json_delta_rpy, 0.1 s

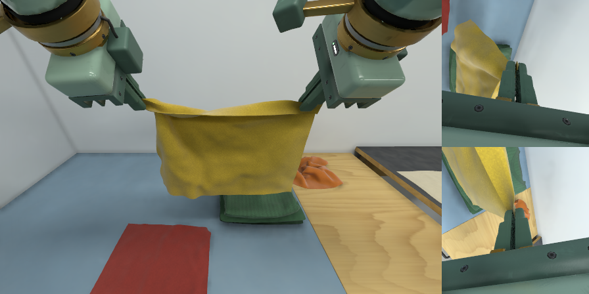R 470 -149 1232, 67 0 -75, 75 0 67, 3. L 468 142 1235, 67 0 -74, 74 9 66, 4. Base. Head 0 31. Camera 191 0 1312, 85 0 -52, 0 -100 0

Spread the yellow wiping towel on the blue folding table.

{"right": {"grip": 0.04}, "left": {"grip": 0.06}, "base": {"forward": -0.6, "left": 3.7, "turn_left": 0.0}}
